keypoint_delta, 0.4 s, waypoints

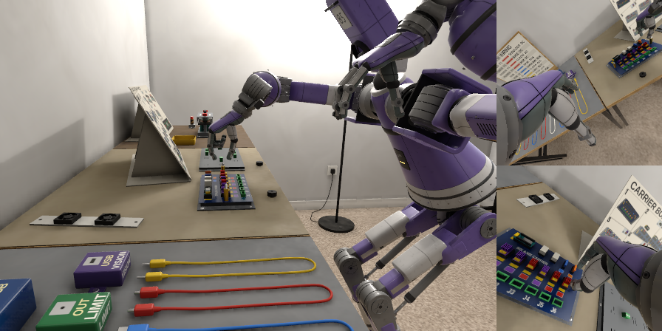R -77 229 951, 0 100 -1, -100 0 -9, 15, tips 15 26 124, 15 68 125, 7 43 73, -10 40 66. L 223 58 601, 0 100 0, 99 0 10, 96, tips 15 12 123, 21 -106 124, 4 -106 125, -13 -107 122. Base. Camera 317, 0 26 96, 100 -1 0

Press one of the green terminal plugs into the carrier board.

R500491500505500501496500500t500498500i500502500m500501504r500500499 L500500500t500500500m500500500 B500500500
